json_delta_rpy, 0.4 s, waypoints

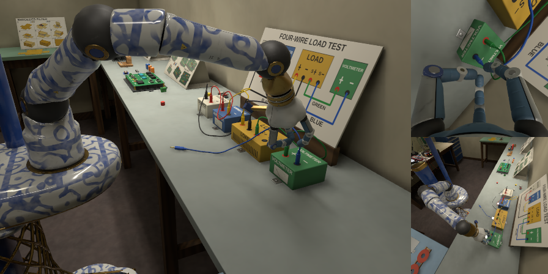R 618 -306 134, 46 15 -88, 88 8 47, 15, tips 0 -13 128, 15 8 146, -15 8 146. Base. Camera 137 -855 474, 36 83 -43, 92 -40 0

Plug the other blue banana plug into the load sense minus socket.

{"arm": {"position": {"x": -74.5, "y": 16.0, "z": 13.6}, "rotation": {"roll": 23.6, "pitch": 1.7, "yaw": -5.4}, "thumb": {"thumb_x": 0.0, "thumb_y": -0.1, "thumb_z": 0.0}, "index": {"index_x": 0.5, "index_y": 0.2, "index_z": -0.1}, "middle": {"middle_x": -0.3, "middle_y": -0.1, "middle_z": -0.4}}, "base": {"forward": 0.1, "left": 0.0, "turn_left": 0.0}}
